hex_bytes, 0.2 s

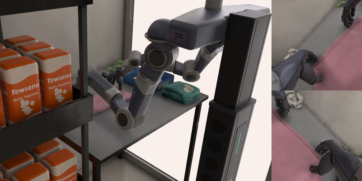R -79 745 1530, -1 100 1, -84 -1 54, 52, tips 15 13 124, 21 80 125, 4 80 125, -12 81 121, -28 83 110. L -236 745 1364, -1 100 1, 55 2 -84, 51, tips 15 -14 124, 21 -80 125, 5 -82 125, -13 -81 122, -28 -83 109. Base. Camera 1560, 2 44 90, 100 -6 0

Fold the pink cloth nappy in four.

7FF7E57FC8008008005368017C680180082C8008008208008008218007FF82A80080381A7FA80080080051880183B7F58007DF8008008008008007E58008047E4800800800800
